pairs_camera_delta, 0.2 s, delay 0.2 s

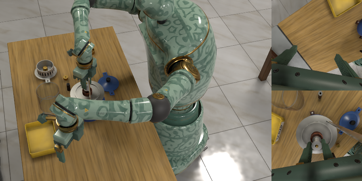R -215 -29 1585, -4 65 76, 48 -65 59, 26. L -221 188 1247, -4 65 76, 42 -68 60, 110. Base. Camera 1361, 5 -66 -75

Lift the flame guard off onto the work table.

R: position x=+6 y=-40 z=-38 rotation rx=-0.1 ry=-0.1 rz=+0.0 grip=-26 | L: position x=+0 y=+0 z=+0 | base forward=+0 left=+0 turn_left=+0.0
